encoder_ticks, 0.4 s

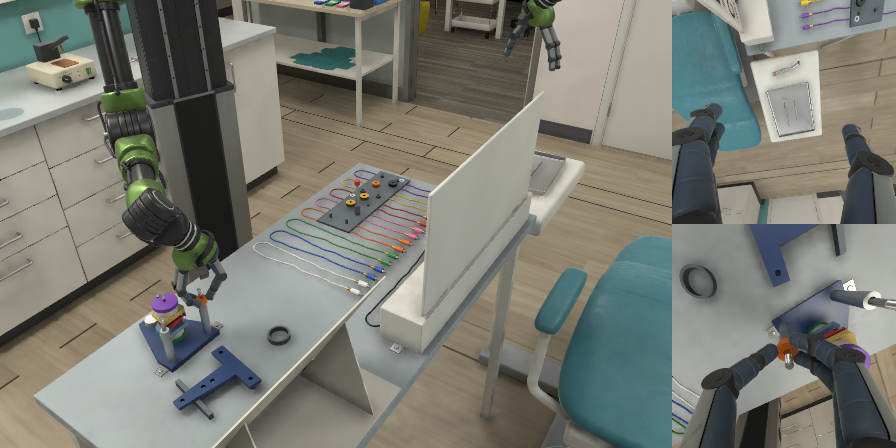R joints 12 13 80 38 -97 86, 539 -255 112, -1 -3 -100, -8 -100 3, 13, tips 0 -15 145, 12 14 146, -12 17 146. L joints 50 81 3 -29 -112 -48, 472 758 395, -1 0 -100, -99 -10 1, 126, tips 0 75 145, 12 -74 147, -12 -74 147. Torso joints 826. Base. Camera 1492 -518 909, -71 44 -55, 55 83 -3
2189,2192,2959,2483,945,3023,13,0,-15,145,12,14,146,-12,17,146,2614,2967,2080,1720,770,1501,126,0,75,145,12,-74,147,-12,-74,147,826,0,0,2048

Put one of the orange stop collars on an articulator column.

2190,2191,2963,2483,943,3026,19,0,-18,145,12,17,146,-12,20,146,2614,2967,2080,1720,770,1501,126,0,75,145,12,-74,147,-12,-74,147,826,0,0,2048
